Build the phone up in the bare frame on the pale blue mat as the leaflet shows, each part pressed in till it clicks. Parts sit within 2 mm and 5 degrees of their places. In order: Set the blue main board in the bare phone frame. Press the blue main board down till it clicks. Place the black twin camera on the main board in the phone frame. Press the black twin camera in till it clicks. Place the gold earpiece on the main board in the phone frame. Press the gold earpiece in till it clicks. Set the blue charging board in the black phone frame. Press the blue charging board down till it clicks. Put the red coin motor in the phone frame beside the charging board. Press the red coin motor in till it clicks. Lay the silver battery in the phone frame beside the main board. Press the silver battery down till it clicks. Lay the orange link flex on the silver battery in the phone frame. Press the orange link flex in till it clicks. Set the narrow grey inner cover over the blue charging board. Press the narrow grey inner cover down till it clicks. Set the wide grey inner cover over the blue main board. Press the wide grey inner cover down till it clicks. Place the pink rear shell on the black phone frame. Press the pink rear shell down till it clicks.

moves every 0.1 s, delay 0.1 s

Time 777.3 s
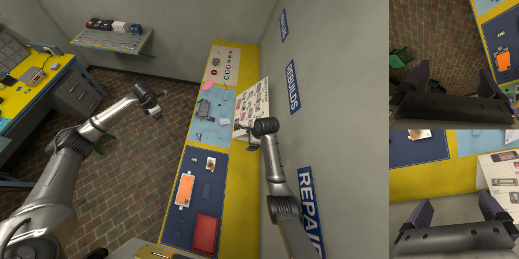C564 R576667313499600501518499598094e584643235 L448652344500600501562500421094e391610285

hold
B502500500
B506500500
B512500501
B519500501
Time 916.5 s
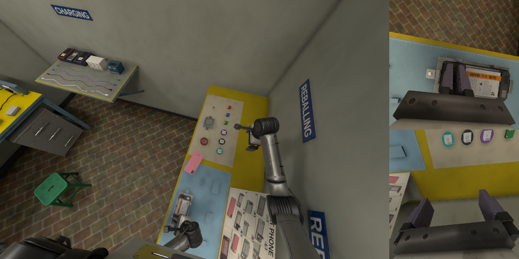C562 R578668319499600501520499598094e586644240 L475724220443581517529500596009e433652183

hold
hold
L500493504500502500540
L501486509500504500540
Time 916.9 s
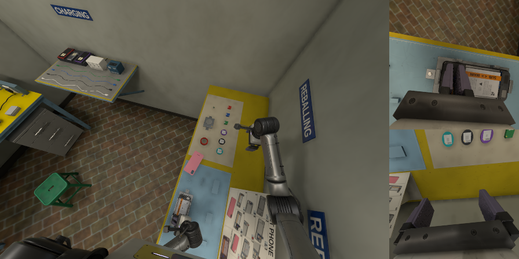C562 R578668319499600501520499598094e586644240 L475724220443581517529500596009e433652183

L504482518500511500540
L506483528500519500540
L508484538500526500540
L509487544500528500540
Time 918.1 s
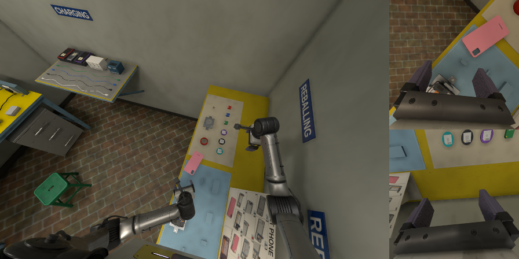C562 R578668319499600501520499598094e586644240 L487711268487581557598500522085e416658218

L513502544500530499500
L513504541499530500500
L512505535499529500500
L510506529499527499500
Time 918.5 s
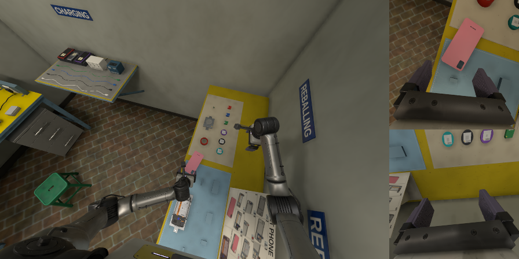C562 R578668319499600501520499598094e586644240 L492713286513582556598500479085e410656237

L507506519500522499500
L505506511500516500500
L503504504499509500500
hold
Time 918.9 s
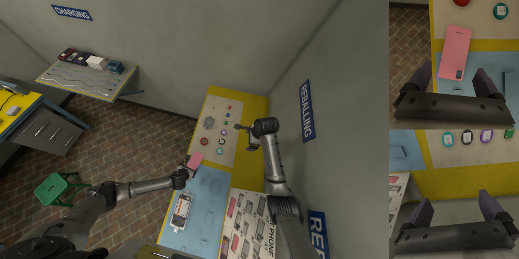C562 R578668318499600501520499598094e586644240 L495715293529582550587499451085e407651250

L500500500
hold
hold
hold
L504504507501500500500
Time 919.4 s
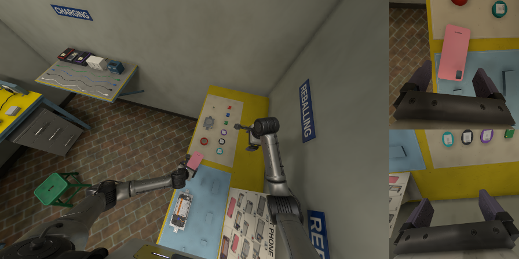C562 R578668319499600501520499598094e586644240 L495715293529582549587499450085e407651252

L509509515502501501500
L513514520502501501500
L513518520502501501500
L511519517502501502500
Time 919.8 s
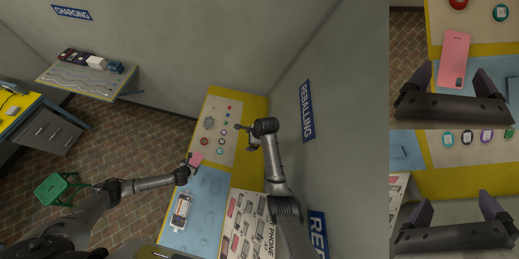C562 R578668319499600501520499598094e586644240 L499719298529581550586500450085e412652254

L509518513502501502500
L506516510
L504515506
L501513503
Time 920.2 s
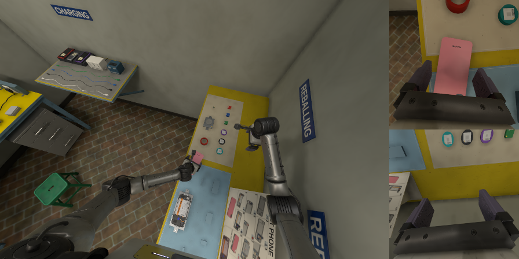C562 R578668319499600501520499598094e586644240 L503726305528581552586503449085e420653257

L501509501
L500505500
hold
hold
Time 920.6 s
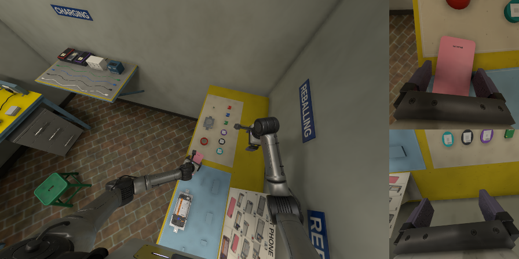C562 R578668319499600501520499598094e586644240 L503730305528581552586503449085e423654257

hold
L500500500500500500497
hold
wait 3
L500500500500500500497
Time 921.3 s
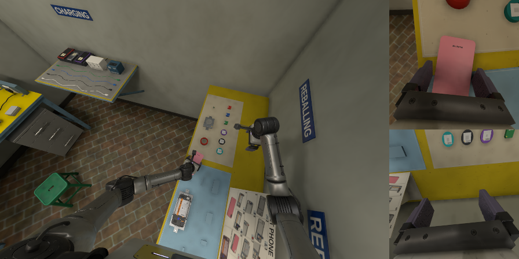C562 R578668319499600501520499598094e586644240 L503730305528581552586503449082e423654256

hold
L500500500500500500497
hold
L500500500500500500497
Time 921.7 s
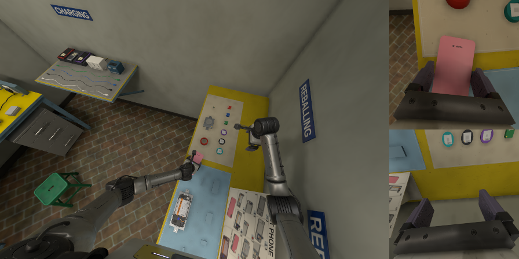C562 R578668319499600501520499598094e586644240 L503730305528581552586503449076e423654256

hold
hold
L499495498
L498488494
L496482484
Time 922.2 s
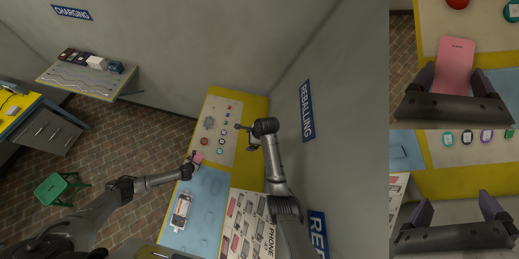C562 R578668319499600501520499598094e586644240 L503729305528581552586503449075e422654256

L492480472500499500500
L489481460500497499500
L487484452500496499500
L486486448500496499500
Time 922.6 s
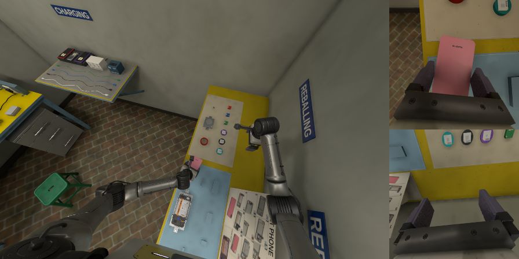C562 R578668319499600501520499598094e586644240 L499721292527580553587503451075e414654251

L486488446500496500500
L486491446500496500500e483501461
L486493445500496499500
L485494445500495499500
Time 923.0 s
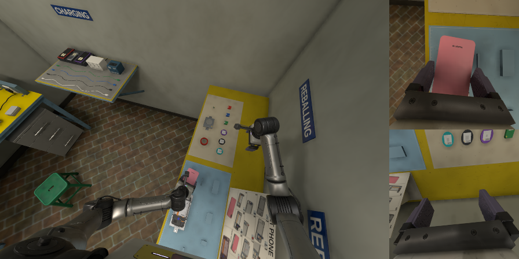C562 R578668319499600501520499598094e586644240 L493716269525580554590502456075e405654237

L485495445500495499500
L486497446501495499500
L485499445501495500500
L485501448500495500500
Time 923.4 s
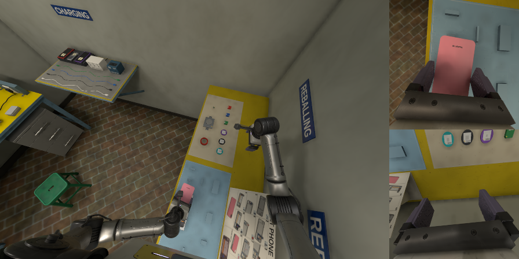C562 R578668319499600501520499598094e586644240 L487714246522580556593501462075e399653220

L487503452500495499500
L490506462500496499500
L493509473500496499500
L496508486500497500500
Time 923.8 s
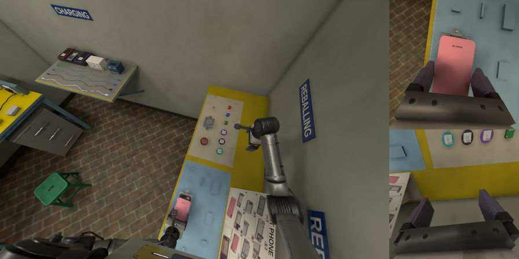C562 R578668318499600501520499598094e586644240 L482716228519580558595500469075e397650207

L499504494
L500501498
hold
hold
L502503508
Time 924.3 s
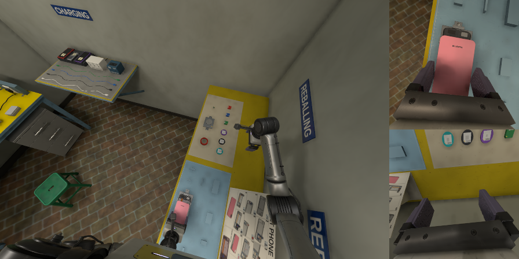C562 R578668319499600501520499598094e586644240 L481718225518580558596500471075e397650204

L504506515501499501500
L506509519501499502500
L506510516501500502500
L503511512
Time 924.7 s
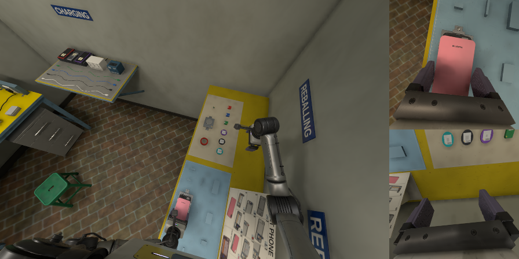C562 R578668319499600501520499598094e586644240 L483720230516579559596502471075e400651206

L502510508500500501500
L501509505
L501507502
hold
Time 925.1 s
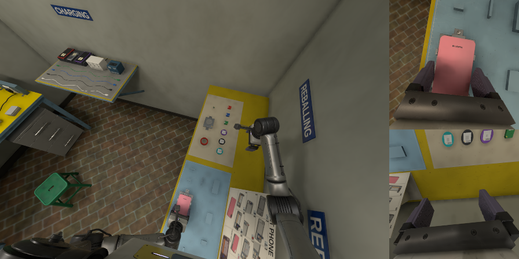C562 R578668319499600501520499598094e586644240 L484724234515579559596503471075e403653209

L500501500
hold
hold
L500501500500500500507
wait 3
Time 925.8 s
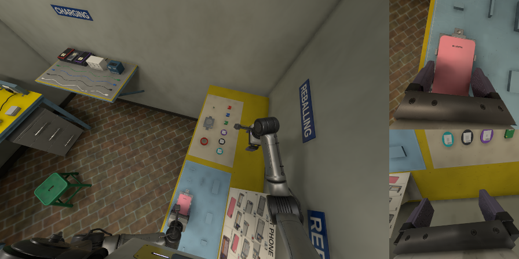C562 R578668319499600501520499598094e586644240 L484725234515579559596503471080e403653209

L500497500
L500492500
L499492500
L499495500
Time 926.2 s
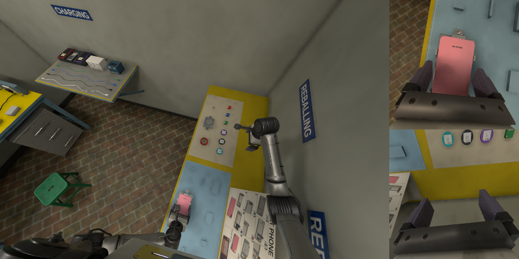C562 R578668319499600501520499598094e586644240 L484724234515579559596503471082e403653209

L500499500
hold
hold
L500500501500500499460
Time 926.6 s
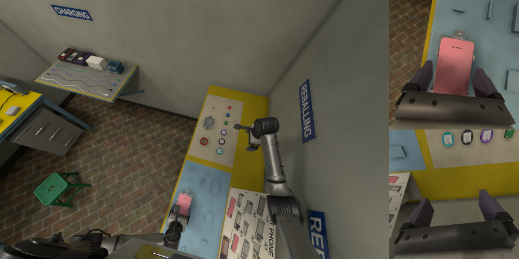C562 R578668319499600501520499598094e586644240 L484723234515579559596503471082e402653209

L501500503500500498460
L501501504499500497460
L501501503
L500501502
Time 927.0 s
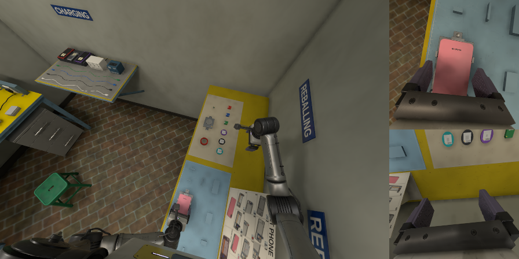C562 R578668319499600501520499598094e586644240 L484723235517579558596500471080e402653209

L501502501500500500460
L501503501500500500463
L501504500
L500506501
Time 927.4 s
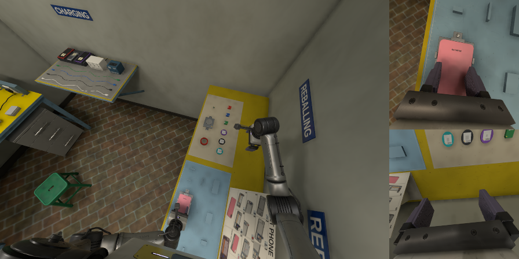C562 R578668319499600501520499598094e586644240 L484724236517579558596500471045e402653210

L499508501
L499510502
L500512503
hold
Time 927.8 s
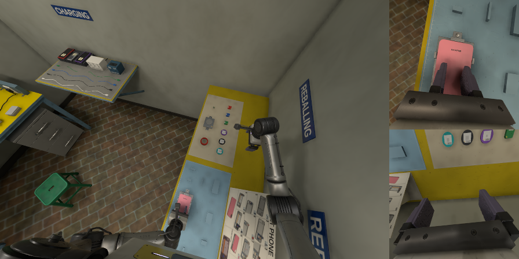C562 R578668319499600501520499598094e586644240 L485724236518579559596500471030e402653210

hold
L499507501
L499502500
L499501499
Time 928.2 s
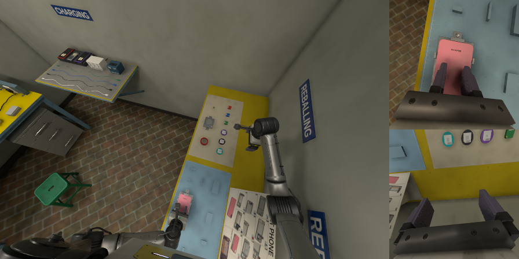C562 R578668319499600501520499598094e586644240 L485724236518579558596500471030e402653210

hold
hold
hold
L498491498500500500540
L498480496500500500540
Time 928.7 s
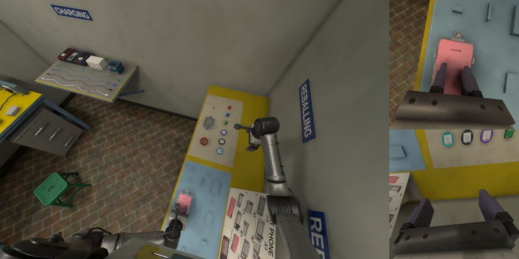C562 R578668319499600501520499598094e586644240 L484724236518579559596500471030e402653210

L496468489500500500540
L495462482500500500540
L491459472500500500540
L490460466500500500540
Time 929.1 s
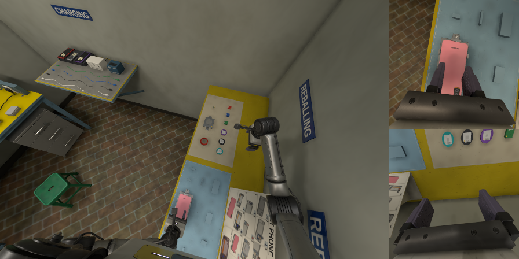C562 R578668319499600501520499598094e586644240 L483710230518579558596500471042e397650207

L490464466500500500540e485487482
L491468471501500500539e488489485
L493476479
L496482485
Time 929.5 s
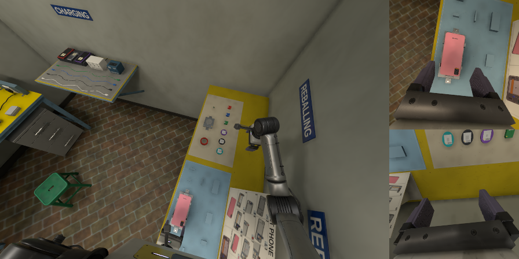C562 R578668319499600501520499598094e586644240 L478695217518579558596500471078e391644199

L498491492
hold
L500500500
hold
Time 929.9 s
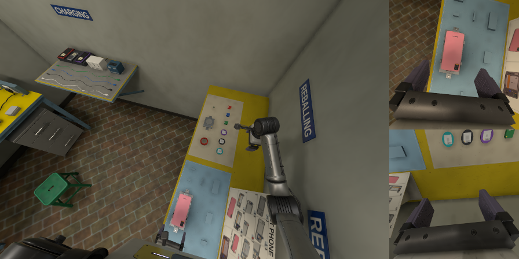C562 R578668319499600501520499598094e586644240 L478692214518579559596500471094e389643196

hold
hold
hold
hold
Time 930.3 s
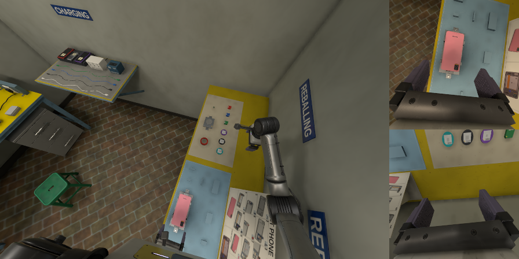C562 R578668319499600501520499598094e586644240 L478691214518579559596500471094e389643196

hold
hold
hold
hold
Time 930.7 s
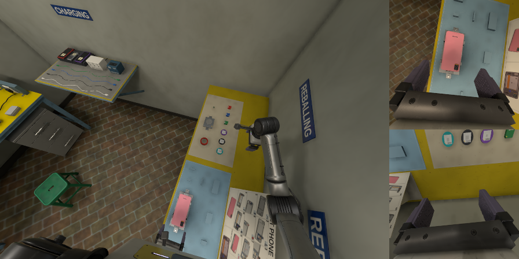C562 R578668319499600501520499598094e586644240 L478692214518579559596500471094e389643196

done
